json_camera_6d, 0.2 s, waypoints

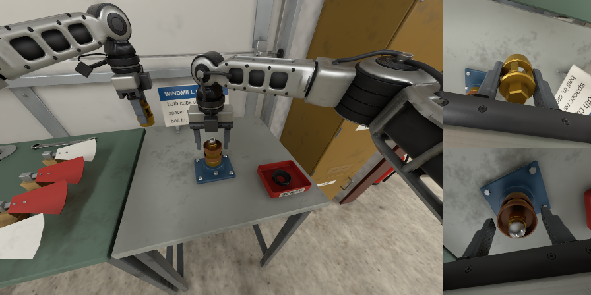R -27 -7 450, 0 76 65, 100 -2 3, 70. L -230 -97 440, 1 76 65, -23 -63 74, 43. Base. Head -2 40. Camera 396, 0 -76 -65
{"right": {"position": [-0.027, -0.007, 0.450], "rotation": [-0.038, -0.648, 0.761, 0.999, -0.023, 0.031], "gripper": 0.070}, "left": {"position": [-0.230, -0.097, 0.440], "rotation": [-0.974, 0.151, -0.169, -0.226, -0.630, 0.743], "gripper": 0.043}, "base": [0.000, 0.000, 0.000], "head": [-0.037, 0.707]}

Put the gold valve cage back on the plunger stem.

{"right": {"position": [-0.017, -0.053, 0.411], "rotation": [-0.039, -0.653, 0.756, 0.999, -0.023, 0.031], "gripper": 0.070}, "left": {"position": [-0.228, -0.097, 0.440], "rotation": [-0.976, 0.142, -0.167, -0.219, -0.633, 0.743], "gripper": 0.034}, "base": [0.000, 0.000, 0.000], "head": [-0.041, 0.699]}
